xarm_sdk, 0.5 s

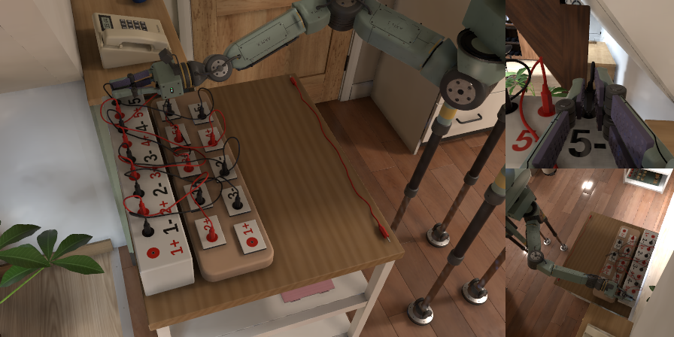R 1038 -235 131, 100 2 -6, 3 -100 5, 11. Base. Camera 1041 749 920, -23 -62 -75, -95 30 4
arm.set_servo_cartesian([1037.7, -234.7, 131.0, 141.7, -85.4, 39.8])
arm.set_gripper_position(75)
base.move(0.0, 0.0, 0.0)

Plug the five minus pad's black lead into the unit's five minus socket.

arm.set_servo_cartesian([1039.1, -234.4, 112.4, 156.1, -83.3, 25.4])
arm.set_gripper_position(3)
